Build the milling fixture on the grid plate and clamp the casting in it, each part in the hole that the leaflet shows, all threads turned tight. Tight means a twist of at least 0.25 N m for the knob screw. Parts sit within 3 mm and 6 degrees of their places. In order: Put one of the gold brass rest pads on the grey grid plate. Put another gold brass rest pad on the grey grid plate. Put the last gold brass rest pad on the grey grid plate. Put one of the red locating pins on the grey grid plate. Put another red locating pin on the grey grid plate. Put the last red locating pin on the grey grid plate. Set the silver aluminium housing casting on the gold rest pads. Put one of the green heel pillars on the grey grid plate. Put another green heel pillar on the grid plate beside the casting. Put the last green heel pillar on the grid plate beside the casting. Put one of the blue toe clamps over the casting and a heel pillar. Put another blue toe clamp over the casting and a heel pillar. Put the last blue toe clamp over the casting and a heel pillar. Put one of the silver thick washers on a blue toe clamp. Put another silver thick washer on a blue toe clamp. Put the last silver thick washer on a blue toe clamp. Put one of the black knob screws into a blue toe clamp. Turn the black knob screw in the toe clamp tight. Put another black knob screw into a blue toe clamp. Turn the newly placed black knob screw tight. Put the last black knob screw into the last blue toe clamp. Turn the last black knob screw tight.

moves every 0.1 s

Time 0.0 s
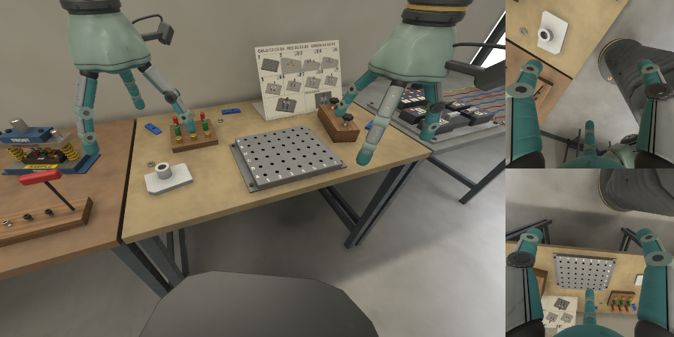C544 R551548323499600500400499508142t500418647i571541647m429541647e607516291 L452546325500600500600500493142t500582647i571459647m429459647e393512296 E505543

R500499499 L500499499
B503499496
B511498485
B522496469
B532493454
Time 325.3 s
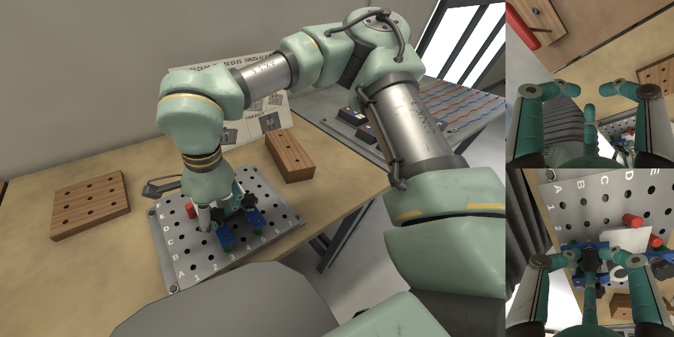C544 R480592310501600500512500599031t500477646i521511646m480512646e543522338 L372566261500600500445500583030t500523633i520488632m480488632e360537199 E478543

R501498499501562500500
R501498499500562501500
R501498499501562501500
R502498499501562500500
R502498499501561500500t500512495i483492492
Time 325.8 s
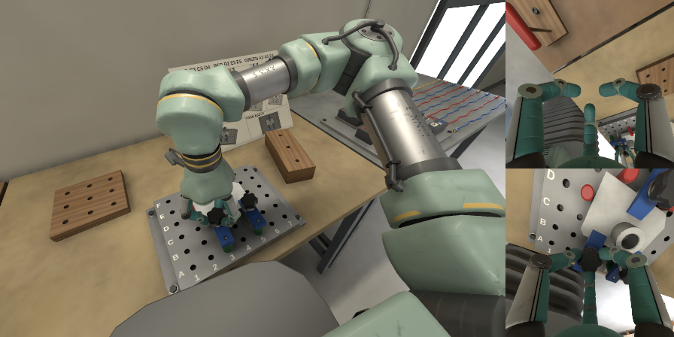C544 R480592310501600500590500544031t500477646i521511646m480512646e543526339 L372566261500600500445500583030t500523633i520488632m480488632e360537199 E478543

R501498499500561500500
R502498499500562501500t500514494i481491491m517488491
R501498499500562500500t500512495i483493492m514490492
R501498499501562500500t500514494i481492491m516488491
R501498499501562500500t500513494i482493491m515489491
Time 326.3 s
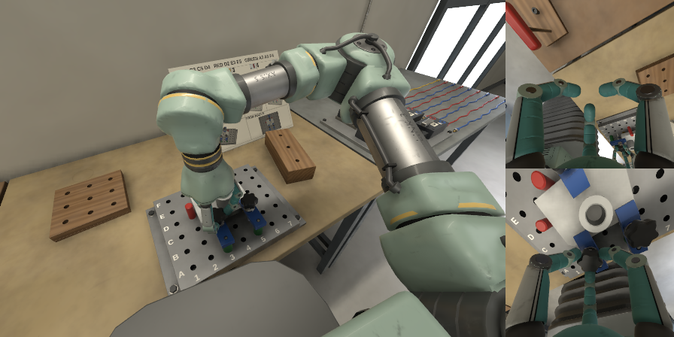C544 R480592310500600500581500441031t500477646i521512646m480512646e543530341 L372566261500600500445500583030t500523633i520488632m480488632e360537199 E478543

R502498499501562500500
R501498499500562500500m515489492e498516504
R501498499500562500500t500512495i483493492m515490492
R501498499500562500500t500514494i481492491m517489491
R501498499501561500500i481491490
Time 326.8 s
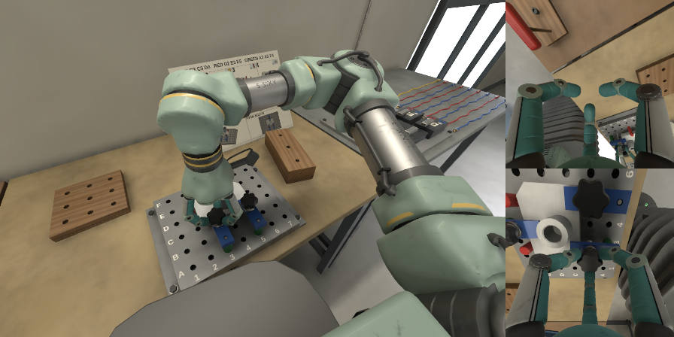C544 R480592310500600499494499400031t500477646i520512646m480512646e542537342 L372566261500600500445500583030t500523633i520488632m480488632e360537199 E478543

R501498498501561500500i482492491m516489491
R501498498501562500500
R501498499500562501500i481492491m517488491
R501498499500561501500t500517493i478490489m520487489
R501498499500555500500t500519491i476489487m522486487
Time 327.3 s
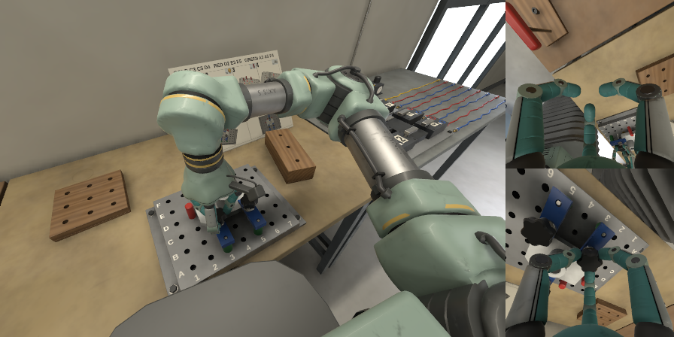C544 R480592310499600500414500449030t500477646i520511646m480512646e541543344 L372566261500600500445500583030t500523633i520488632m480488632e360537199 E478543

R501498499500546500500t500517492i478490488m520486488
R501498499500529500500t500513494i483492491m516489491
Ri483492492m516489492
hold
hold
Rt500510496i487494494m513492494
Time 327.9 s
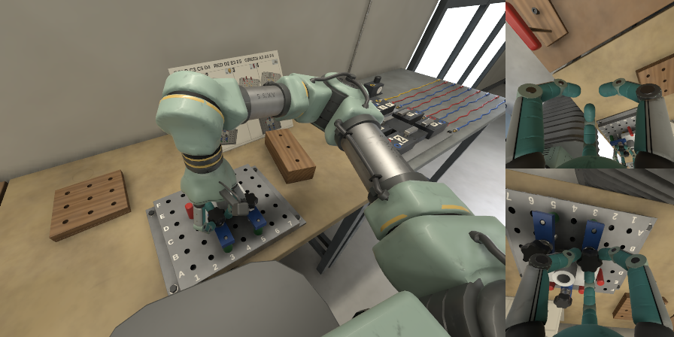C544 R480592310500600500402500481031t500477646i520512646m479511646e540546344 L372566261500600500445500583030t500523633i520488632m480488632e360537199 E478543

R501498499500496500500t500504499i495498498m504497498
R501498499500484500500t500499500i501500500m499500500
R501498499500469500500t500498500i502501500m498501500
R501498499500454500500t500497500i503501500m498502500
R501499500500444500500t500496500i504502500m498503500
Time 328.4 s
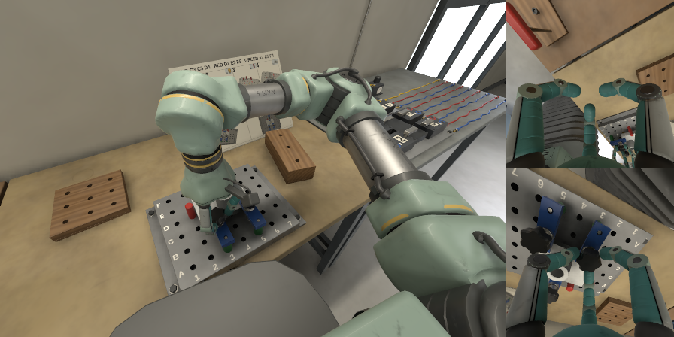C544 R480592310500600500414500449037t500473647i522513646m476512646e541543344 L372566261500600500445500583030t500523633i520488632m480488632e360537199 E478543

R501499500500440500500t500494500i506503500m496504500
R502499500499438500500
R502499499499438500500t500497500
R501499499500438500500
R501499499500439500500
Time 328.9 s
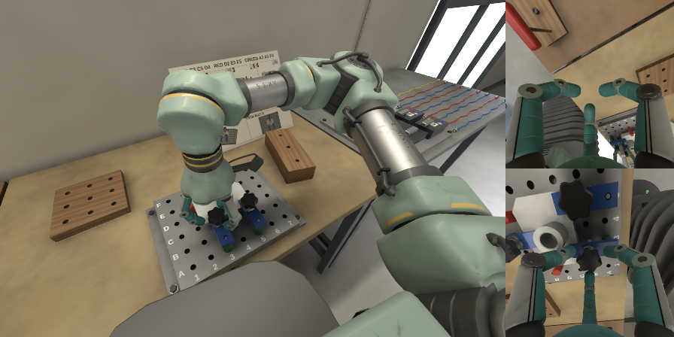C544 R480592310500600499485499401048t500467647i528516646m472516647e542537343 L372566261500600500445500583030t500523633i520488632m480488632e360537199 E478543

R501498499500438500500
R501498500499438500500
R502499500500438500500
R502499500500439500500
R502499499500438500500
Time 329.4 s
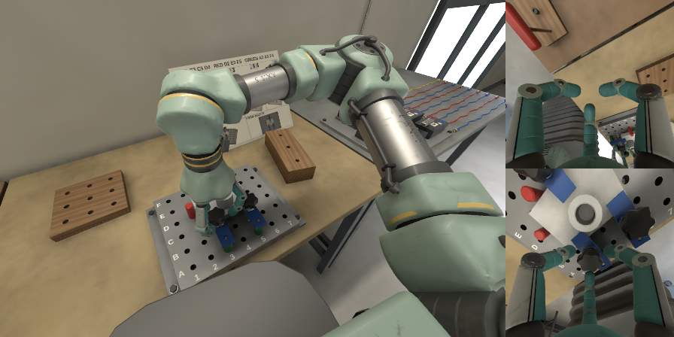C544 R480592310500600500581500441049t500467647i528516646m472516647e543531341 L372566261500600500445500583030t500523633i520488632m480488632e360537199 E478543

R501499499499438500500
R501499499499438500500
R501499500500438500500
R502499500500438500500
R501499499500438500500
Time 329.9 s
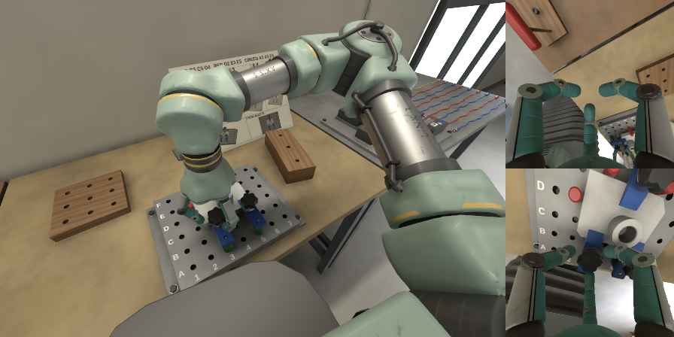C544 R480592310501600500593499536049t500467647i528516646m472516647e543526340 L372566261500600500445500583030t500523633i520488632m480488632e360537199 E478543

R501499499499439500500
R501498499499438500500
R502499500499438500500t500501500
R501499500500438500500t500505499i496497499m505497499
R502499499500439500500t500502500i498499500m502499500
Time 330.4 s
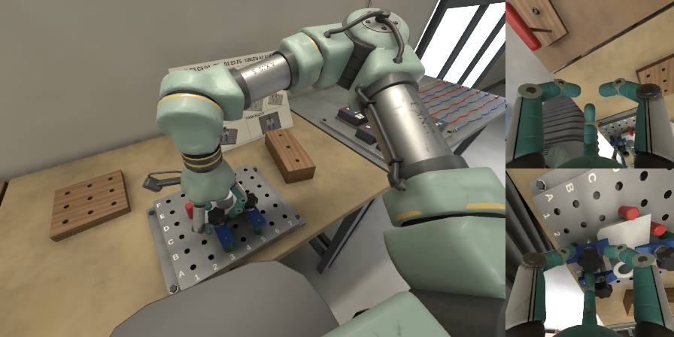C544 R480592310501600500521500598047t500469647i527516646m473515646e543522338 L372566261500600500445500583030t500523633i520488632m480488632e360537199 E478543

R501499499500438500500t500505499i494497499m506497499
R501499499499439500500t500499501i501500501m499501501
R501499499499445500500i501501501
R501498500500454500500t500503501i498499501m503499501
R502499500500472500500t500506500i496498500m505497500
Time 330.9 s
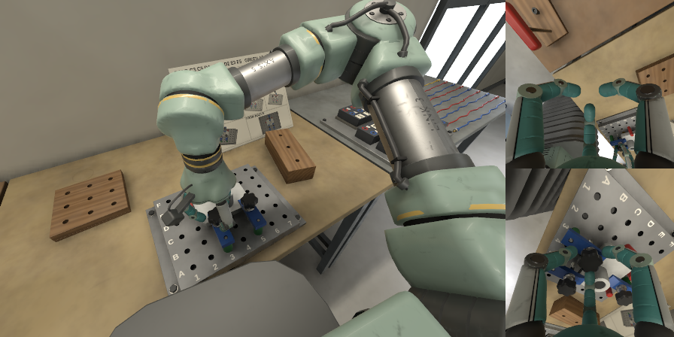C544 R480592310500600500436500577043t500471647i525515647m475515647e543520337 L372566261500600500445500583030t500523633i520488632m480488632e360537199 E478543

Rt500507500
R501499499500499500500t500506500i496497500m505497500
R501499499500502500500t500502499i499499500m502499499
Rt500511495i487492494m514492493
Rt500521489i475486485m526485484
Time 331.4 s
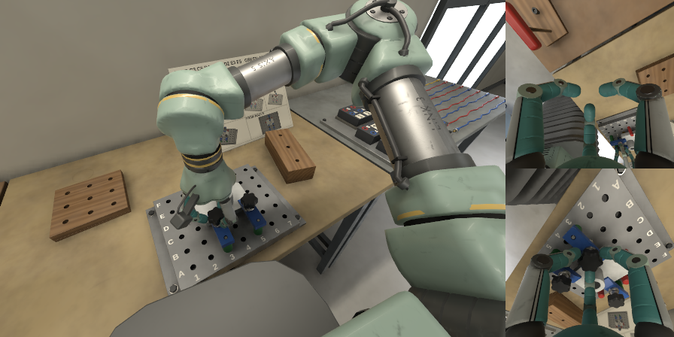C544 R480592310500600500429500570032t500477647i522512647m479512647e543519337 L372566261500600500445500583030t500523633i520488632m480488632e360537199 E478543

Rt500527485i468482478m533481477
Ri469482479m532481478
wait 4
R500497500
hold
hold
R500497499500515501500
R500497499501531501500
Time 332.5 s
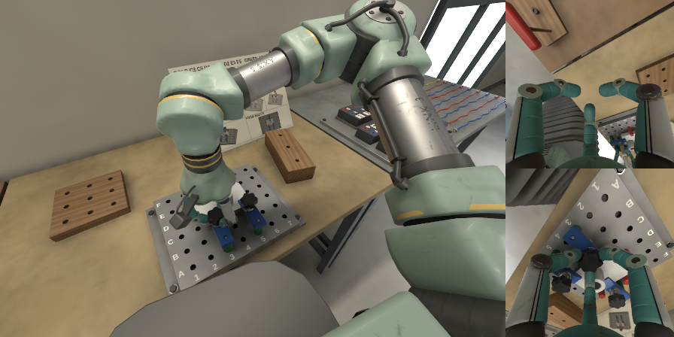C544 R480592310501600500432500574030t500478646i520512646m480512646e543520337 L371566261500600500445500583030t500523633i520488632m480488632e360537199 E478543

R500497499501547501500
R500497500501556500500
R500497500500561500500
R500497500500562501500
R501497500501562501500
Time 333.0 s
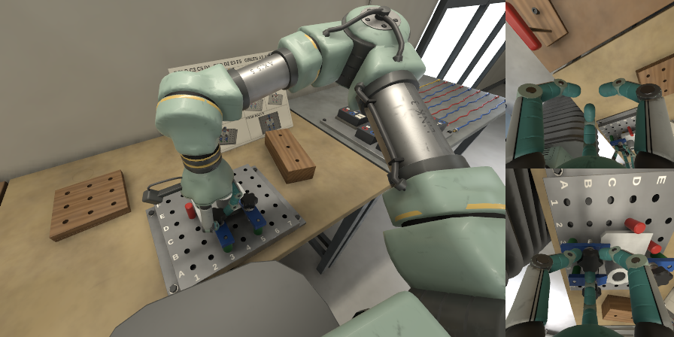C544 R480592310501600500511500599030t500478646i520512646m480512646e543522338 L371566261500600500445500583030t500523633i520488632m480488632e360537199 E478543

R501497500501562501500
R501497500501563500500
R501497500501562500500
R501497500501562500500t500523488i472485482m528482481
R501497500501562501500t500524488i470484481m529481480
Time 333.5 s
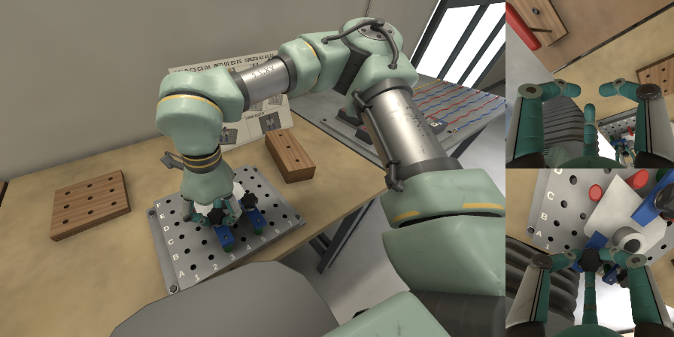C544 R480592310501600500589499545030t500478646i520512646m480512646e543526340 L372566261500600500445500583030t500523633i520488632m480488632e360537199 E478543

R501497500501562501500t500525486i469484479m531481478
R501497499501561500500
R501497499500561500500
R502497499500561500500
R502497499501562500500
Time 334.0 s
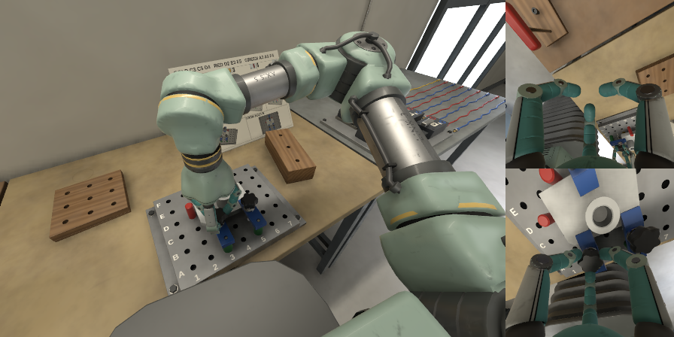C544 R480593310500600499587500450030t500478646i520512646m480512646e543530341 L372566261500600500445500583030t500523633i520488632m480488632e360537199 E478543

R502497499501562500500t500519491i475487486m525484485
R501497498501562500500i476487486m524484485
R501497498500561500500t500517492i477488488m522485487
R501497498500561500500t500519491i475488486m524484486
R501497499500558500500t500522489i472487483m526483483
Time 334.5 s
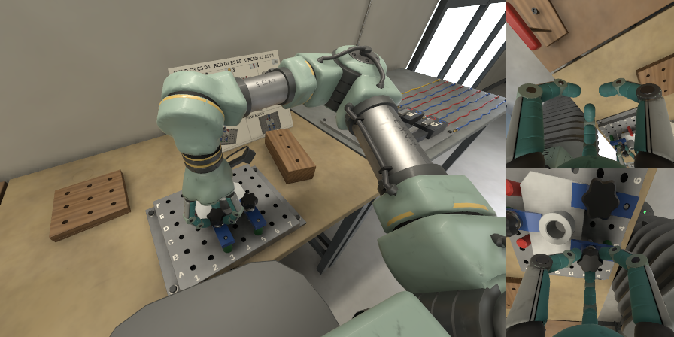C544 R480592310500600499506499400030t500477646i521511646m481512646e542535342 L372566261500600500445500583030t500523633i520488632m480488632e360537198 E478543

R501497499501547500500t500525487i469485480m529482480
R501497498500535500500t500526486i468484479m530481478
R501497498500527500500
R501497498500524500500i467486479m529480479
R501497498500523500500
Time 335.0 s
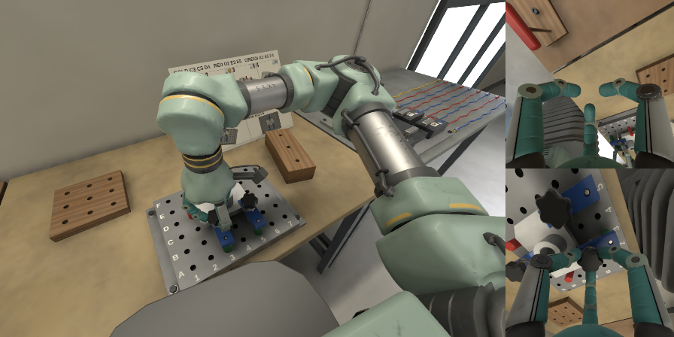C544 R480593310500600500450500414030t500478646i522510646m482513646e542539343 L372566261500600500445500583030t500523633i520488632m480488632e360537198 E478543

R501497498500523500500
R501497498500524500500
R501497498500523500500m527478479
R502497498500518500500i465489479m526478480e498508501
R502497497500513500500
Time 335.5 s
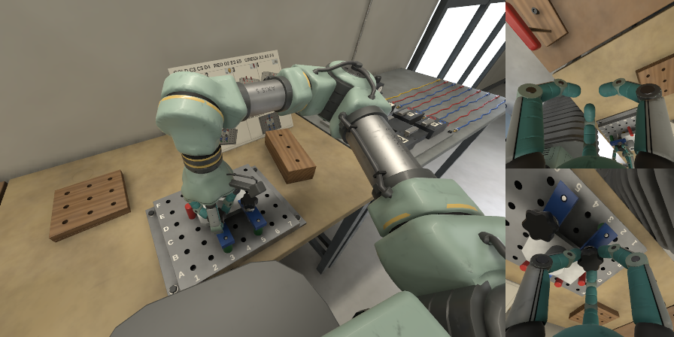C544 R480593310500600500423500436030t500477646i523509646m484514646e541541343 L372566261500600500445500583030t500523633i520488632m480488632e360537198 E478543

R502497497500510500500i464491479m525476480
R501497497500509500500
R501497497500509500500
R501499499500499500500i463492478m524475480
hold
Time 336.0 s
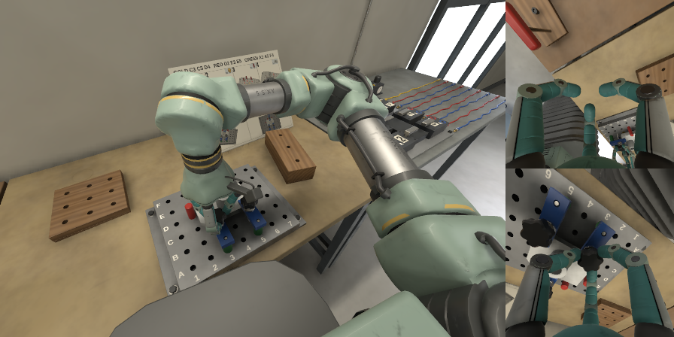C544 R480593310500600500417500444030t500478646i523509646m483514646e541543343 L372566261500600500445500583030t500523633i520488632m480488632e360537198 E478543

hold
Ri463492478m524474479
hold
R501498499t501521490i469491483m522479484
Rt500508497i488497496m508491496
R501497499t500499500i501500500m499500500
Rt500498500i501501500m498501500
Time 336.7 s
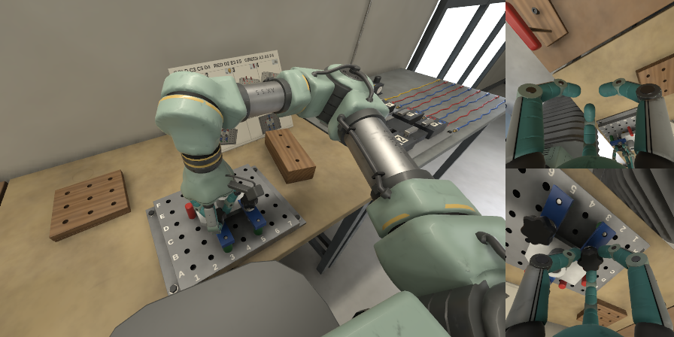C544 R480593311500600500419500441031t500477646i523509646m482513646e541542343 L372566261500600500445500583030t500523633i520488632m480488632e360537199 E478543

R502497499t500497500i502502500m497501500
Rt500497500i502503500m497501500
Rt500495500i504505500m494502500
Ri502504500m494501500
hold
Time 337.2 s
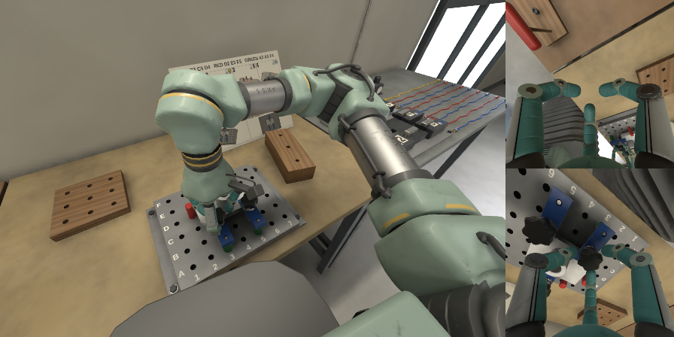C544 R480592311500600500419500442044t500470647i527514646m476516646e541542344 L372566261500600500445500583030t500523633i520488632m480488632e360537199 E478543

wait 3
Ri500501500
hold
hold
R501494499
R502487500t500496500i503502500m496502500
R507476502t500487500i510506500m489506500
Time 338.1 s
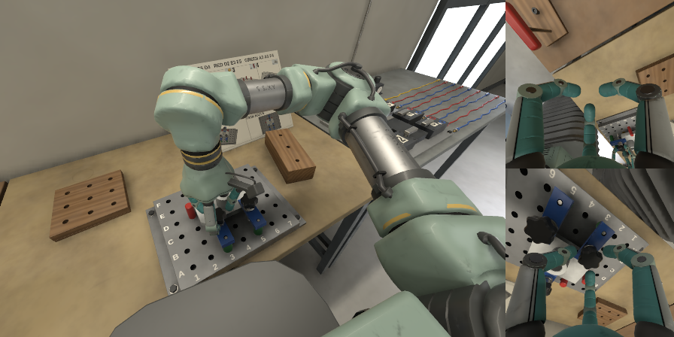C544 R480590311500600500419500442047t500468647i528516646m473516646e541541343 L372566261500600500445500583030t500523633i520488632m480488632e360537199 E478543

R515467505t500480500i517510500m482510500
R526462511t500482500i516509500m484509500
R535462515
R541466518
R544469519
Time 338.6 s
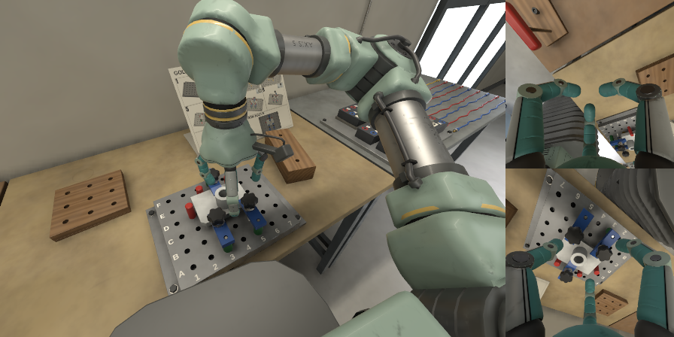C544 R492575316500600500419500442089t500447647i545526647m455526647e556530341 L372566261500600500445500583030t500523633i520488632m480488632e360537199 E478543

R542474519
R539479517
R529488512
R519496508
R510500504
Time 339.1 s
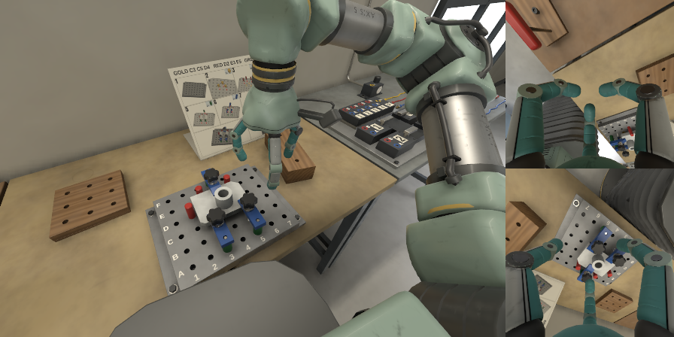C544 R507567324500600500419500442090t500447647i546526647m455527646e573526337 L371566261500600500445500583030t500523633i520488632m480488632e360537199 E478543

R504500501
hold
hold
hold
hold
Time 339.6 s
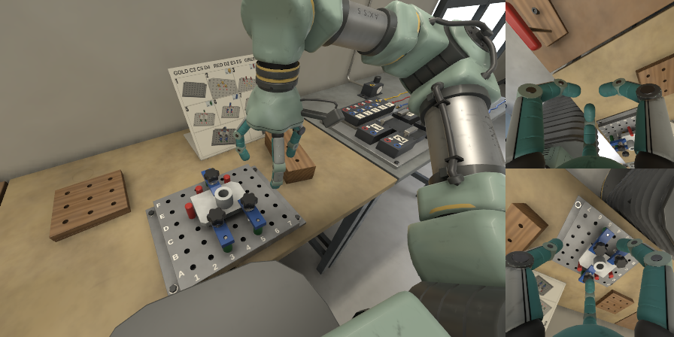C544 R508567324500600500419500442090t500447647i546526647m455527646e574526336 L371566261500600500445500583030t500523633i520488632m480488632e360537199 E478543

hold
hold
hold
hold
hold
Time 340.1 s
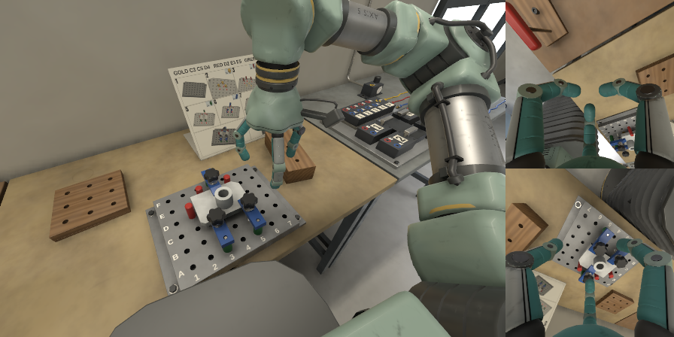C544 R508567324500600500419500442090t500447647i546526647m455527646e574526336 L371566261500600500445500583030t500523633i520488632m480488632e360537199 E478543

done
